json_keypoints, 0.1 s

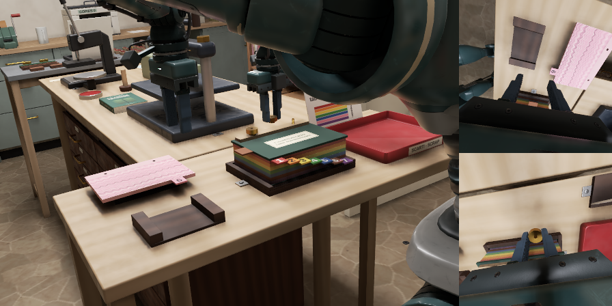R 575 -177 92, 1 -1 -100, -9 -100 1, 25. L 465 171 181, 0 0 -100, 99 -14 0, 50. Base. Camera -252 615 423, 74 -58 -35, -64 -77 -8
{"right": {"points": [573.2, -176.0, 212.1, 576.8, -154.9, 91.9, 572.8, -199.8, 92.4]}, "left": {"points": [465.2, 171.0, 301.3, 500.0, 166.4, 181.3, 430.5, 176.5, 181.3]}, "base": [0.0, 0.0, 0.000]}

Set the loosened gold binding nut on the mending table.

{"right": {"points": [574.3, -176.1, 176.1, 578.8, -159.5, 56.0, 573.6, -195.4, 56.3]}, "left": {"points": [465.5, 170.7, 301.1, 500.2, 166.1, 181.1, 430.7, 176.2, 181.1]}, "base": [-0.1, 0.2, 0.000]}
